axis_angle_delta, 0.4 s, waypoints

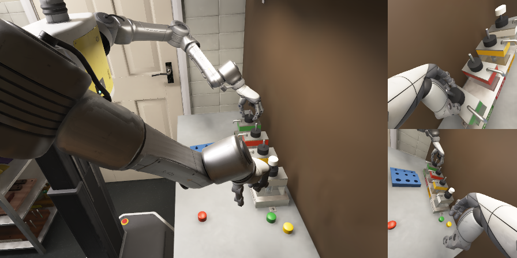R 553 -340 1100, 0 0 -100, 71 71 0, 52, tips 13 16 134, 26 85 135, 7 85 135, -11 44 71. L 681 190 1003, 0 1 -100, -89 45 1, 35, tips 14 -25 134, 27 -77 135, 6 -76 135, -11 -45 61. Base. Camera 431 -769 1615, -1 82 -57, 100 -3 -7

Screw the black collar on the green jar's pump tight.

right position: 0.0 0.0 0.0; gripper: 5.2; thumb: 0.0 0.0 0.0; index: 0.0 0.0 0.0; middle: 0.0 0.1 0.0; ring: 0.0 0.0 0.0
left position: 0.3 0.1 0.0; rotation: -0.02 0.02 -1.00 27.9; gripper: 3.7; thumb: 0.0 0.1 0.0; index: 0.0 -0.1 0.0; middle: 0.0 -0.1 0.0; ring: 0.0 0.0 0.0
base: 0.0 0.0 0.0
